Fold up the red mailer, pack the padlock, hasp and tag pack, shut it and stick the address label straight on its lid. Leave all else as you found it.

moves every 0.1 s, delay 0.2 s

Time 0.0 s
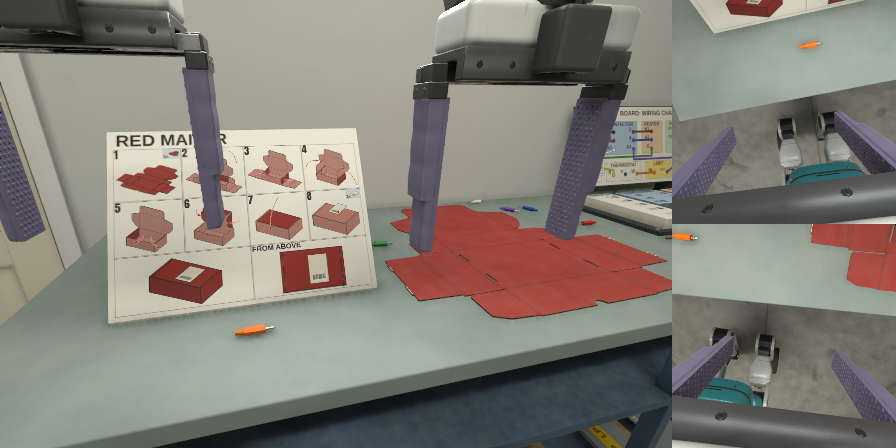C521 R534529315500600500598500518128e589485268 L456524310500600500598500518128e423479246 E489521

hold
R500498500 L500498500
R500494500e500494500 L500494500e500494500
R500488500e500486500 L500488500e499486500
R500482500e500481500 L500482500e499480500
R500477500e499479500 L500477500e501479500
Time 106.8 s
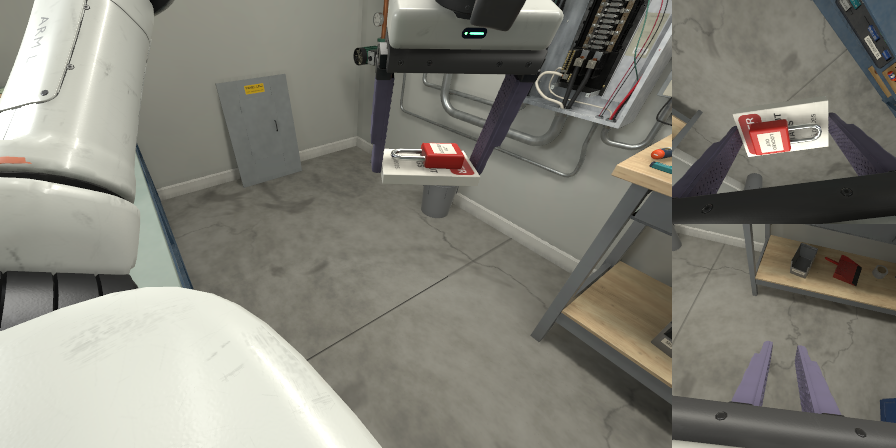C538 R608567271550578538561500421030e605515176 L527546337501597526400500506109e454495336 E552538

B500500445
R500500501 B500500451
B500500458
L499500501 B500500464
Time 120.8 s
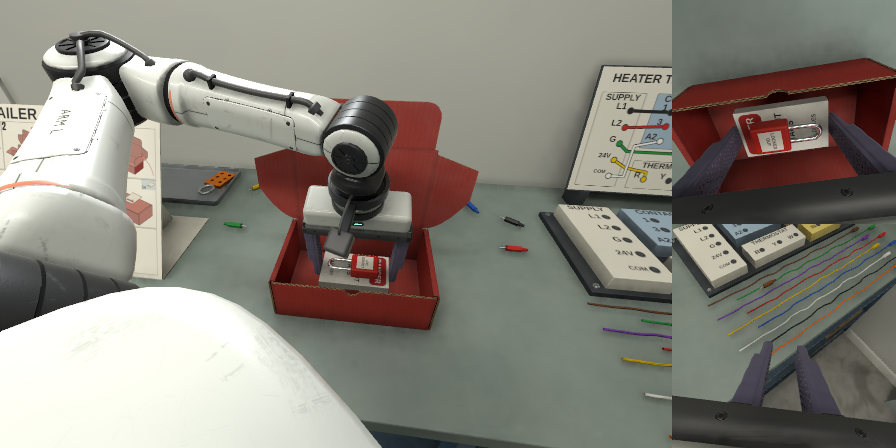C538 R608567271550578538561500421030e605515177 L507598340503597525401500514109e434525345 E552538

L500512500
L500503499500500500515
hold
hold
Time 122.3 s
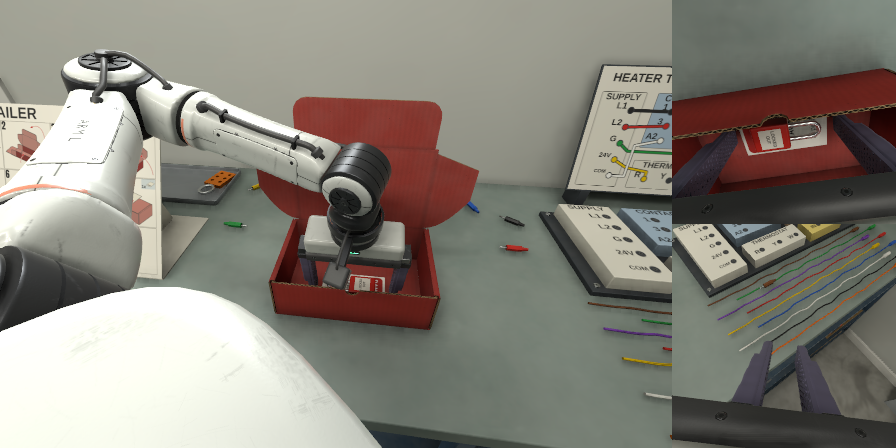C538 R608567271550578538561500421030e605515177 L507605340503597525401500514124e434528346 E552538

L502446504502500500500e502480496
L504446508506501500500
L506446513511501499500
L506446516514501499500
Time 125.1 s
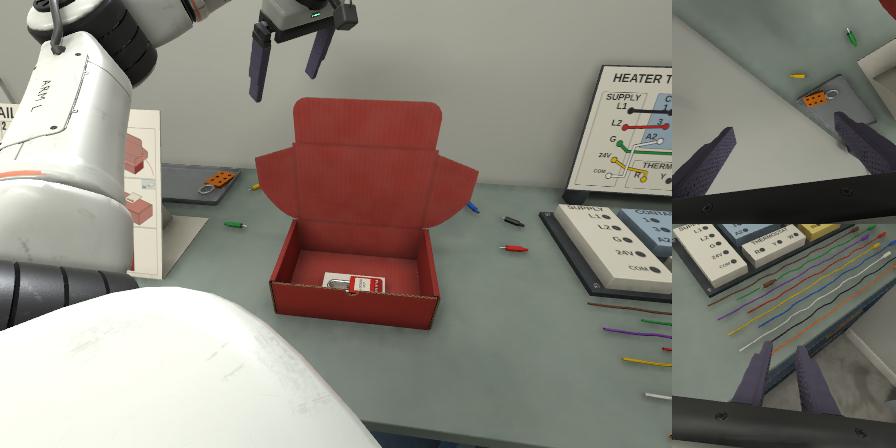C538 R608567271550578538561500421030e605515177 L473543412466583545432511428128e438514343 E552538

L471532511499495502500e487513499
L472531511499494502500
L472531511499494501500
L471532511499495501500
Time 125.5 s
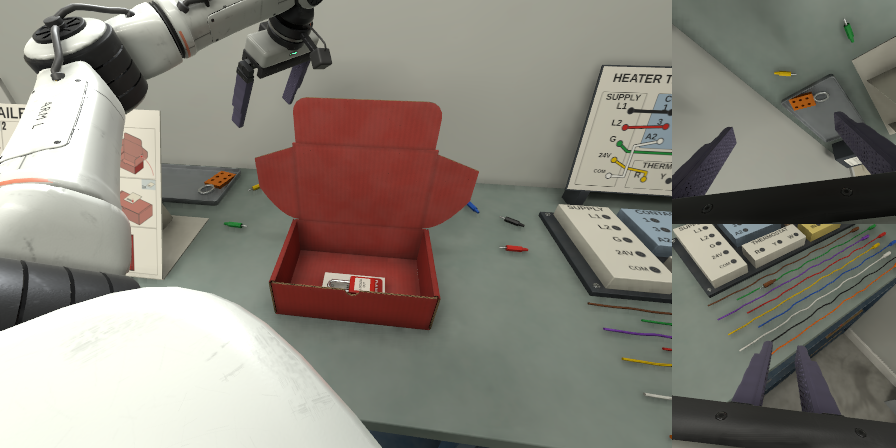C538 R608567271550578538561500421030e605515177 L460557418460582540438508422128e432520344 E552538

L470531511499495502500
L471531511499495502500
L472532511499495502500
L471532511499494501500
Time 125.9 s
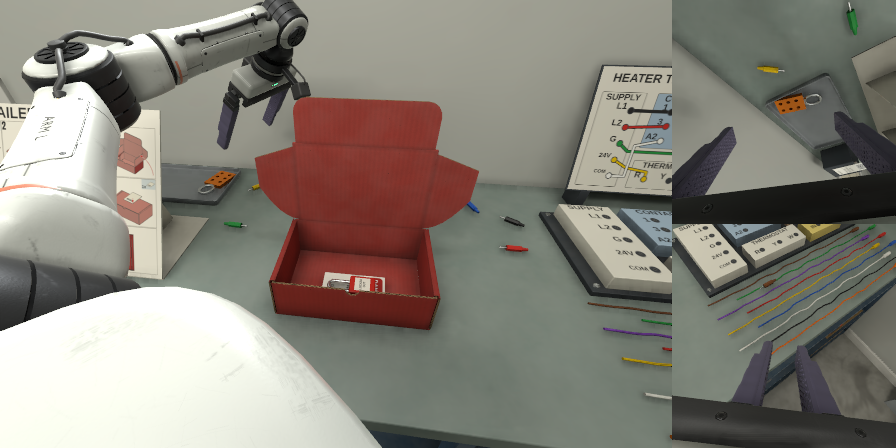C538 R608567271550578538561500421030e605515177 L448571423455582535445505416128e429526344 E552538

L471531511499494501500
L472531511499495502500e504512503
L472531511499495502500
L473529510499495501500
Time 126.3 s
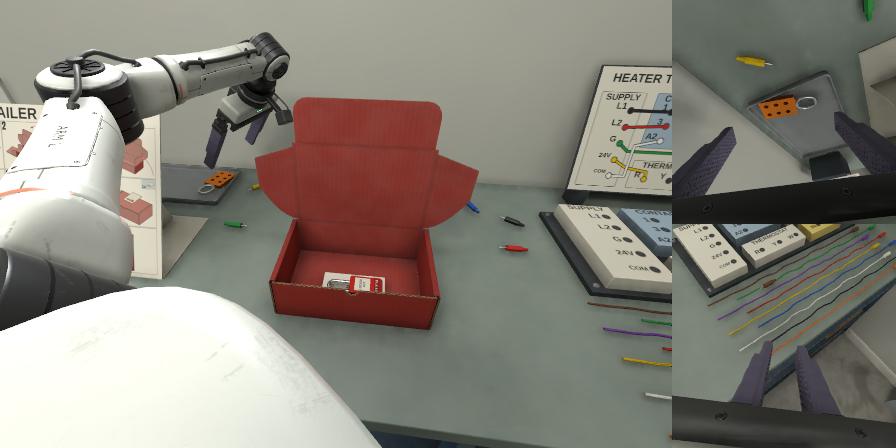C538 R608567271550578538561500421030e605515177 L435585428450582528453502412128e429530344 E552538

L485517507
hold
L501499500
hold
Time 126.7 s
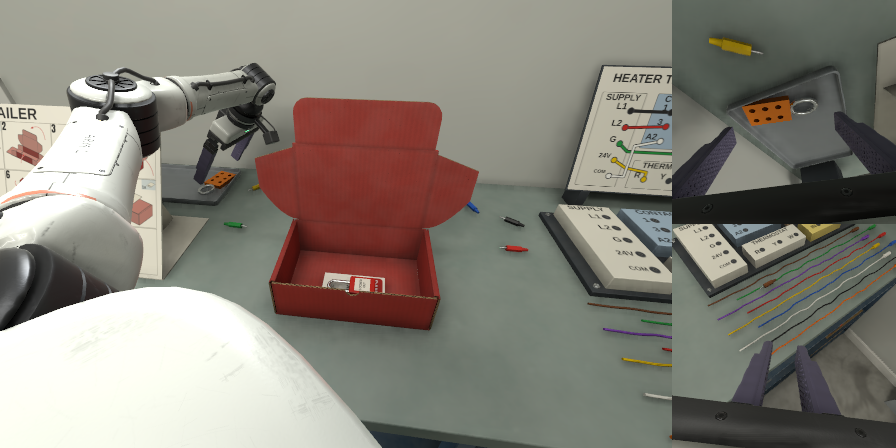C538 R608567271550578538561500421030e605515177 L424597432447581524459500409128e433534346 E552538

L499501500
L496506501
L494512501500499500500
L492515501
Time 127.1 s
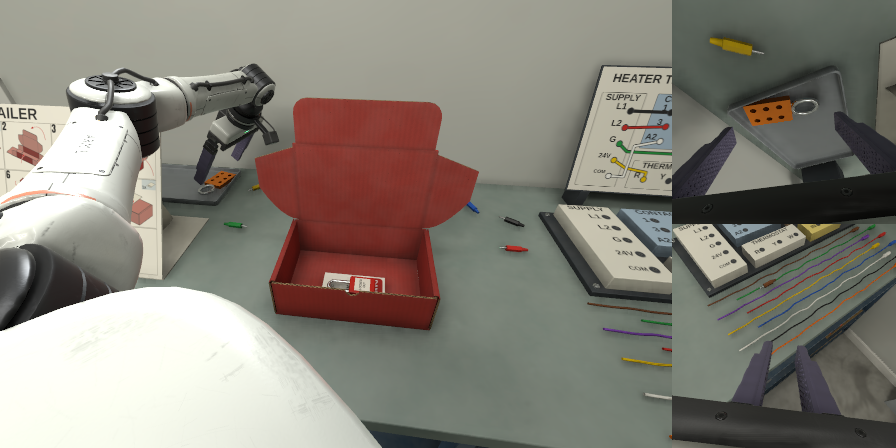C538 R608567271550578538561500421030e605515177 L424597432447581524459500409128e432534346 E552538

L492514502
L493511502
L495508502
L495507502
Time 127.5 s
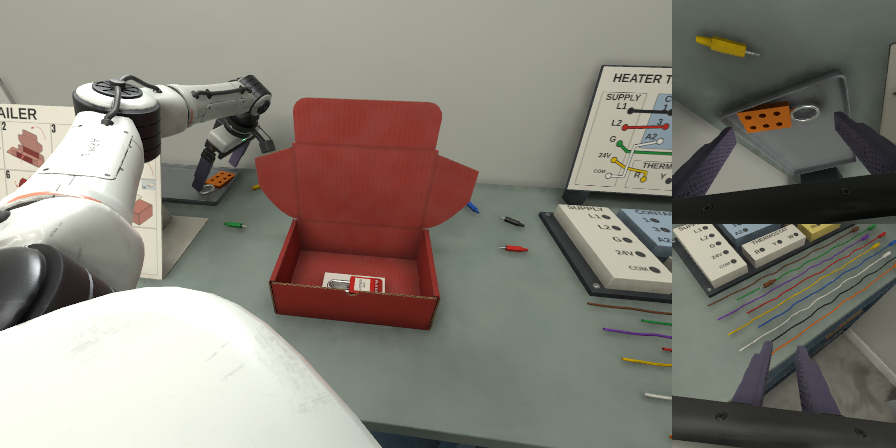C538 R608567271550578538561500421030e605515177 L421602432446581524460500409128e433536346 E552538

L495508502
L495508502
L495508501
hold
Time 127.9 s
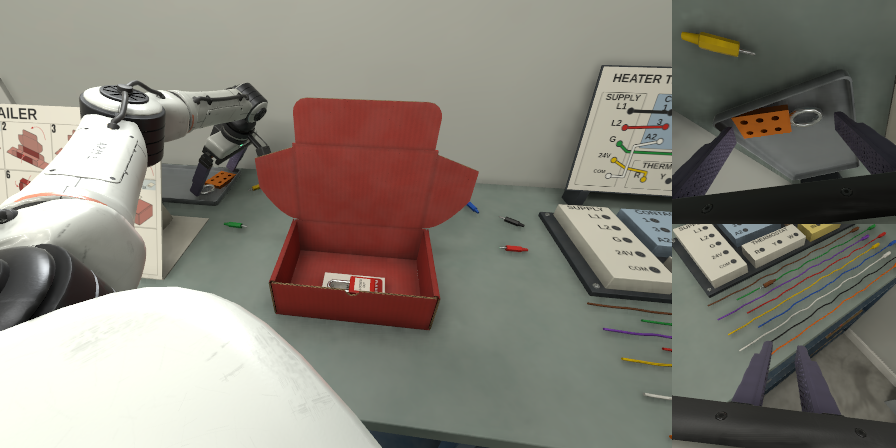C538 R608567271550578538561500421030e605515177 L418606433447581524459500409128e433537347 E552538

L499501500
hold
L499500500500500500460
L499500500500500500460
L500500500500500500460
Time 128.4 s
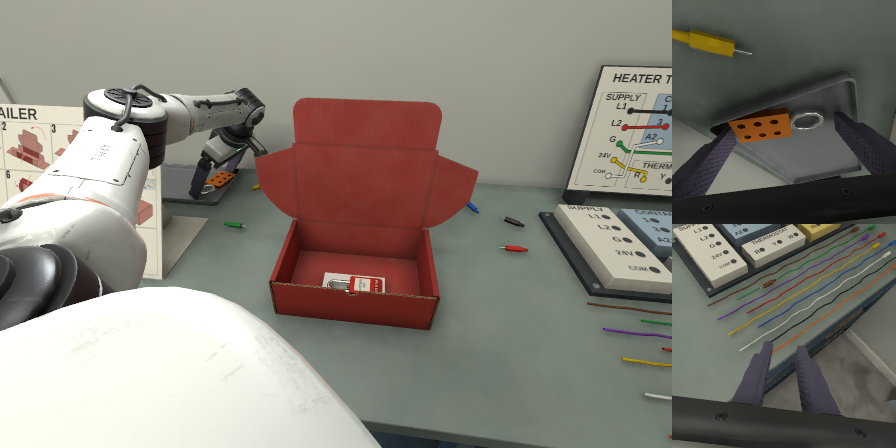C538 R608567271550578538561500421030e605515177 L417608434447581524459500409128e433538347 E552538

hold
L500500500500500501460
L500500500500500501490
L500499500500500500490
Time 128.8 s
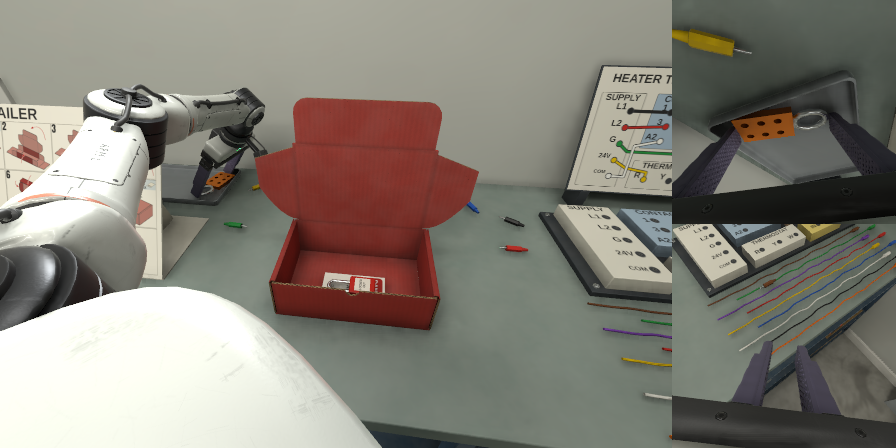C538 R608567271550578538561500421030e605515177 L417608434447581524459500409114e433538347 E552538

L499490499500500500490
L498479498
L499474498
L498476498
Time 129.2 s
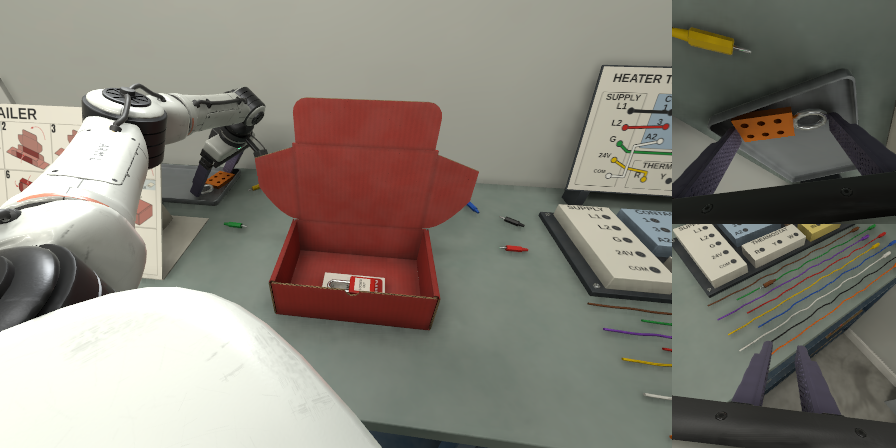C538 R608567271550578538561500421030e605515177 L417606433446581524459500409114e433538346 E552538

L499486500
L499495500
hold
hold
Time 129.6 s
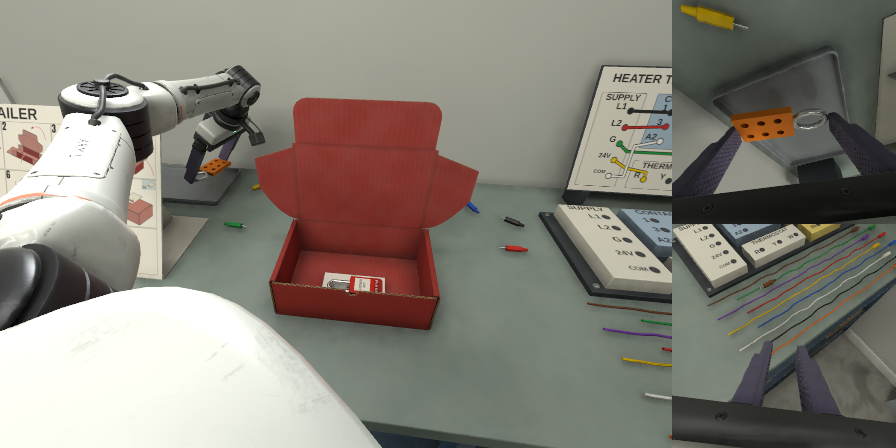C538 R608567271550578538561500421030e605515177 L416597433446581524459500409114e430536345 E552538

hold
hold
L518485495500503499500
L536469490499507499500
L542462487499508499500
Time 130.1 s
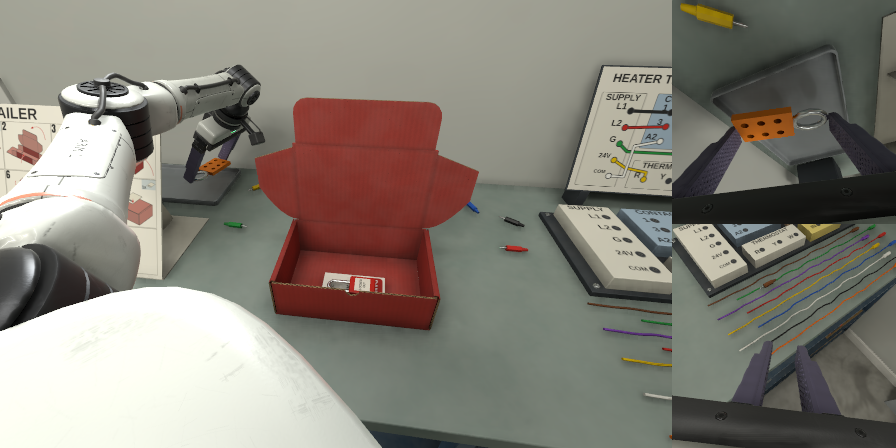C538 R608567271550578538561500421030e605515177 L417596432446581524459500409114e430535345 E552538

L541464487499508499500
L541465488499508499500
L541464487499508500500
L542463487499508500500
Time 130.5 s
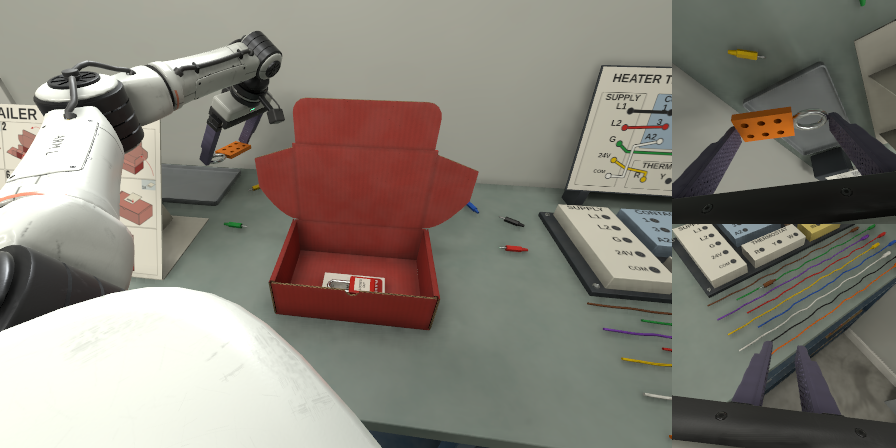C538 R608567271550578538561500421030e605515177 L435581427451582530448500415114e427533344 E552538

L542464487499508499500
L542465487499508499500
L541464487500508499500e517481502
L541464488500508499500
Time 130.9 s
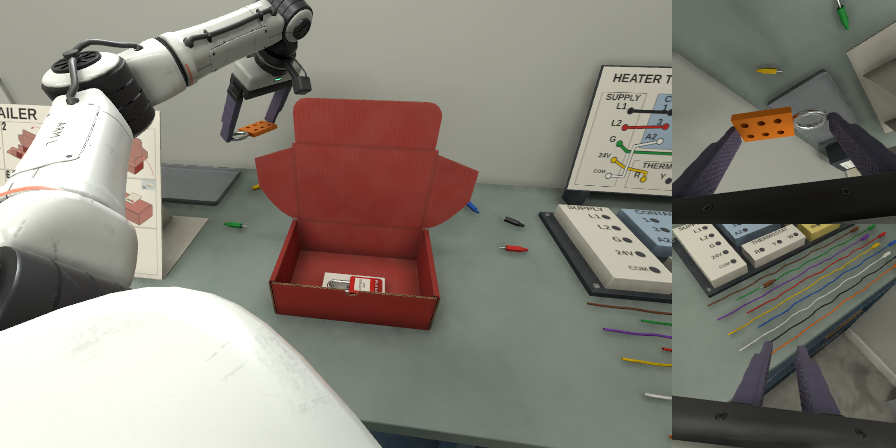C538 R608567271550578538561500421030e605515177 L453565421456583535438499422114e431528345 E552538

L541464488499508499500
L541465487499508499500
L541465487499508499500
L540465487500508500500
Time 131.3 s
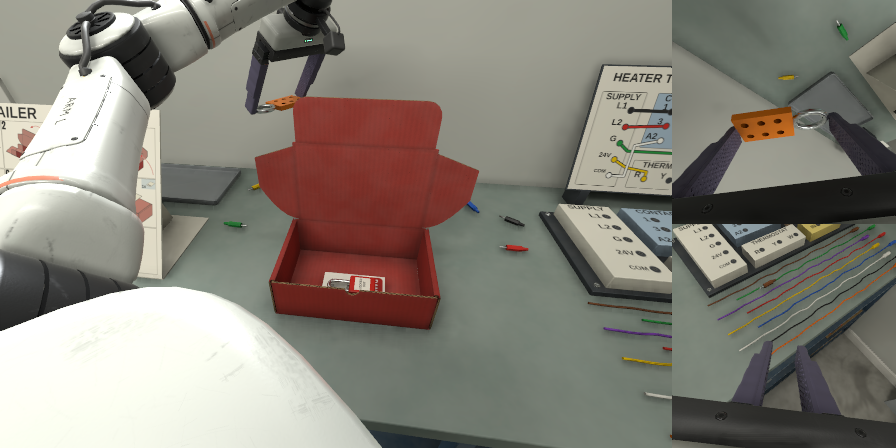C538 R608567271550578538561500421030e605515177 L469551416461584539429500429114e440519346 E552538

L540466485500509499500e524475494
L538469481500511499500e517471490
L535471477500512499500e511470487
L532476471499513499500e504476487
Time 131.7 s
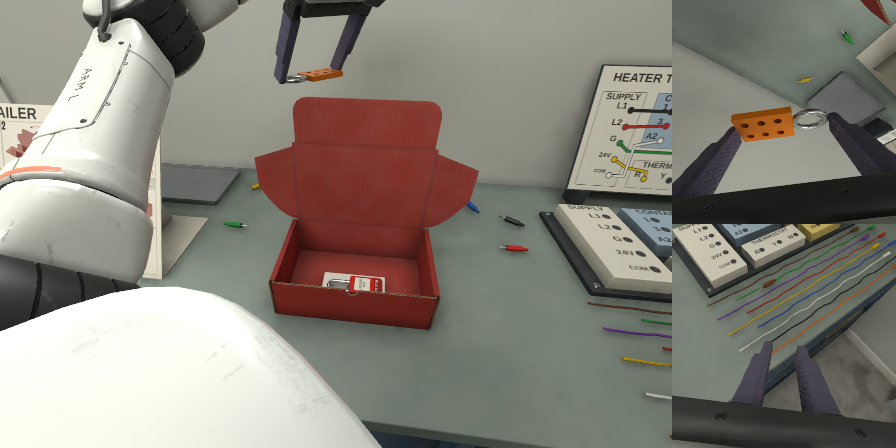C538 R608567271550578538561500421030e605515177 L489534409468584543419500441114e452510344 E552538

L529480466499515499500e497481489
L526484460499517499500e490485490
L524487455499518499500e488488491
L522489451499519499500e486489490
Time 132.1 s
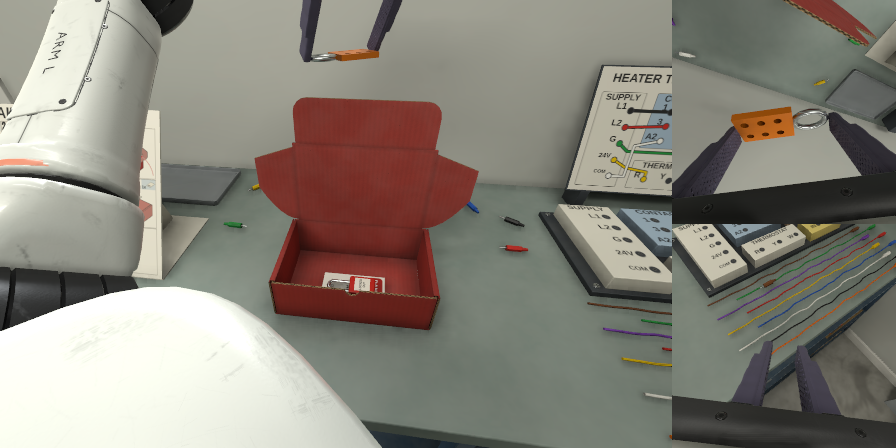C538 R608567271550578538561500421030e605515177 L503524395479585549408500460114e454499339 E552538

L522490450499520499500e488490490
L522491449499520499500e492492492
L521493450499519499500e495494495
L519499455499517499500e496496497
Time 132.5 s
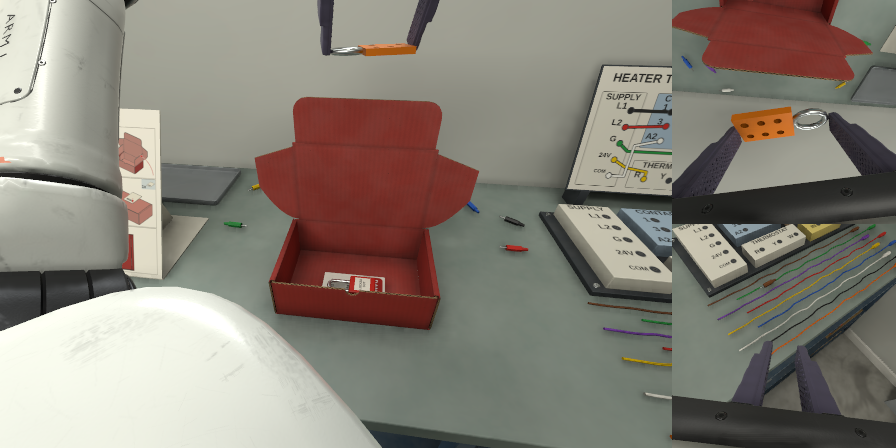C538 R608567271550578538561500421030e605515177 L512519376493585553401501485114e448494335 E552538

L515506462499515499500e496500499
L510517471499511499500e495505502
L506528479500507499500e494509506
L502539488501504500500e493513509
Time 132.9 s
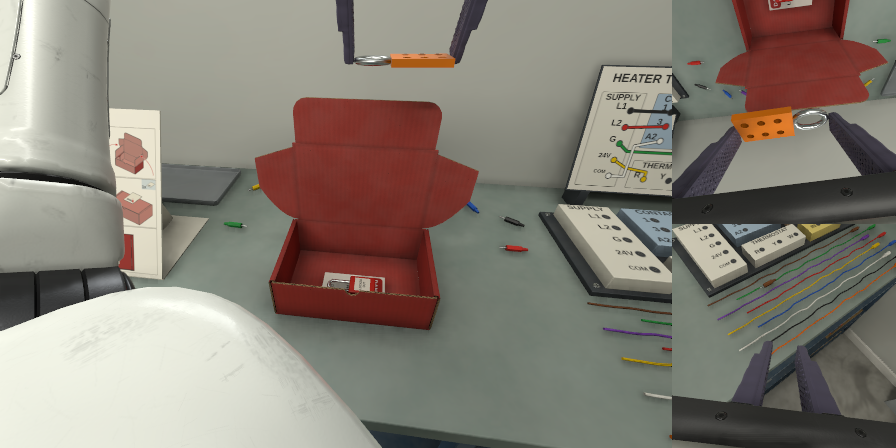C538 R608567271550578538561500421030e605515177 L520520355509585552401502513114e446492333 E552538

L498547495501501501500e492517510
L495552499501499501500e493519511
L494554501501499500500e494520511
L494554501502499500500e495519510
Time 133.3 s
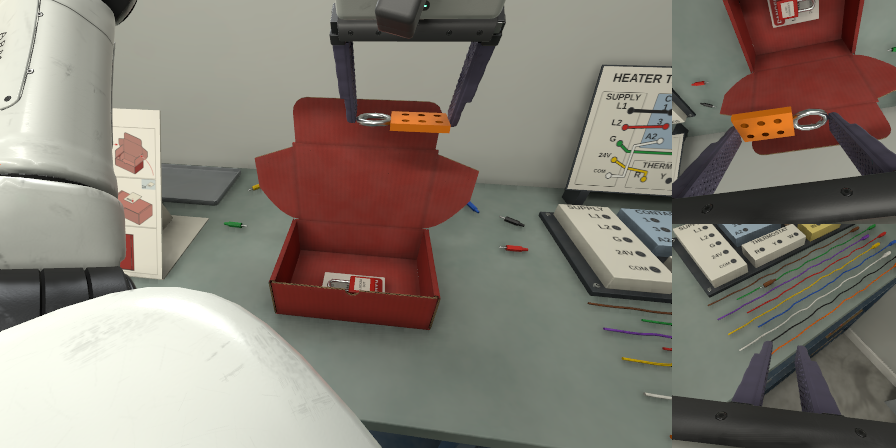C538 R608567271550578538561500421030e605515177 L520538350511584554402502518114e443497336 E552538

L494554500502499501500e499518509
L494553501502498501500e502521511
L494552502e503523511
L494551505501499500500e501521509
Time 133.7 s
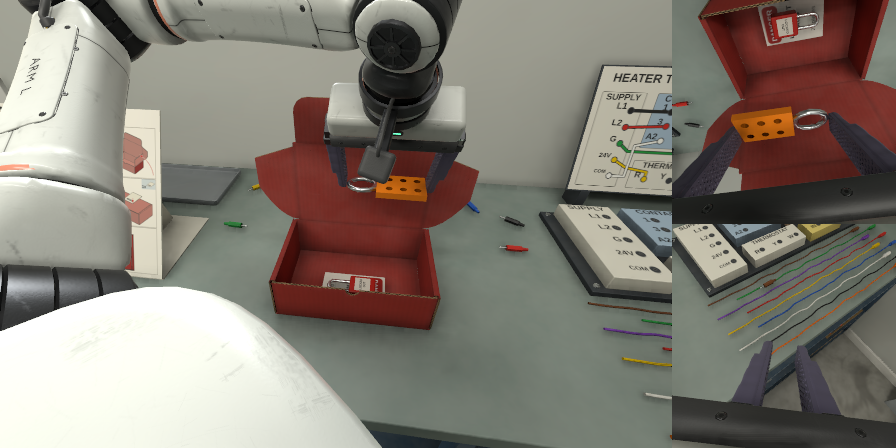C538 R608567271550578538561500421030e605515177 L518562350510582557401501516114e442505341 E552538

L494550507e500519507
L494549509e497525508
L494547511500500500500e496530508
L494543510e497531506
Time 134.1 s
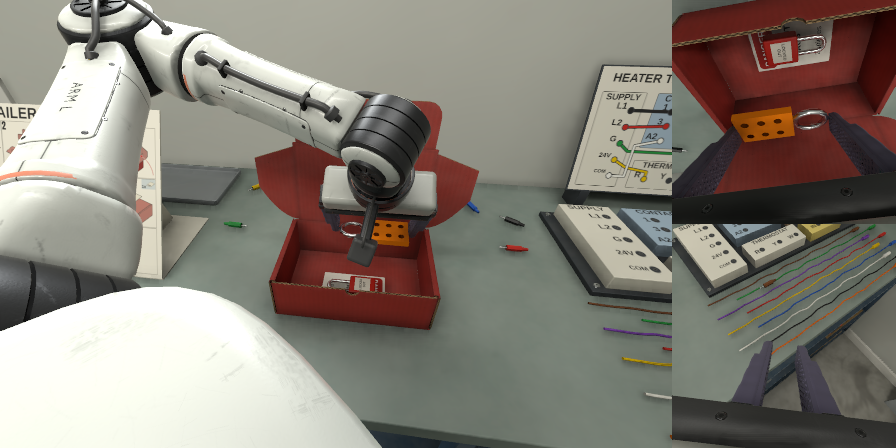C538 R608567271550578538561500421030e605515177 L515585353508581558401500514114e443515345 E552538

L496539509e497529505
L498531505e500522503
L499523502e502513502
L500511501
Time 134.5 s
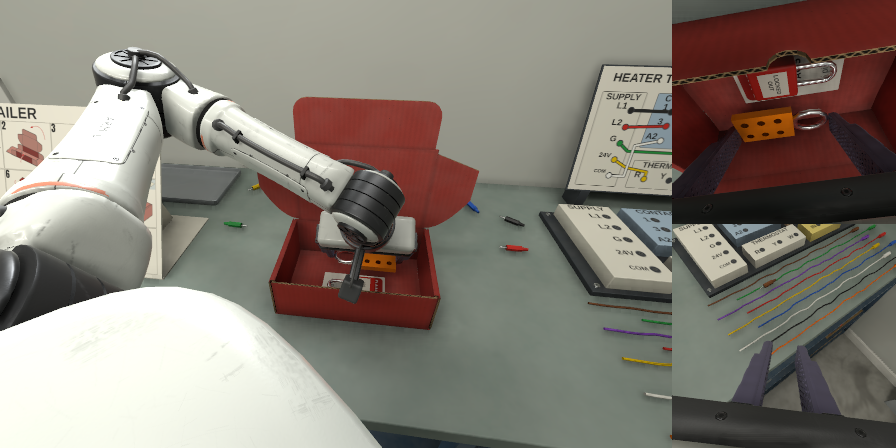C538 R608567271550578538561500421030e605515177 L513604357508581558401500514114e442528348 E552538

L500503500500500500514
hold
hold
hold
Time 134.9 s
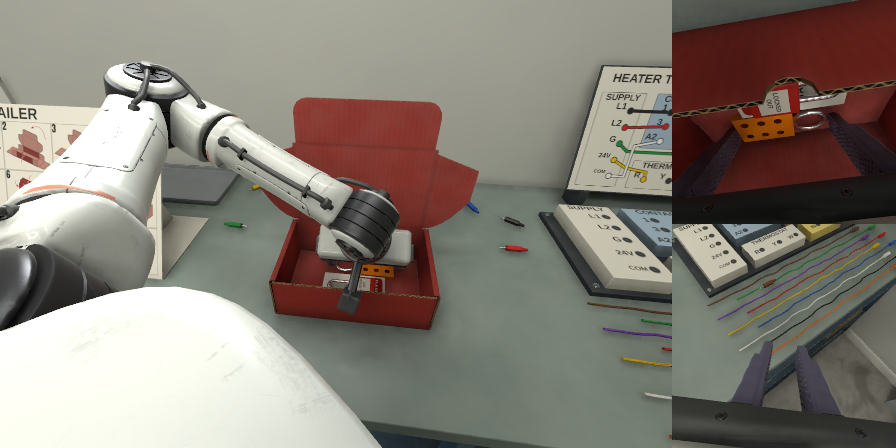C538 R608567271550578538561500421030e605515177 L513608358508581558401500514114e442531349 E552538

hold
hold
L500481496
L500460491499499499460
L501451486497496497460
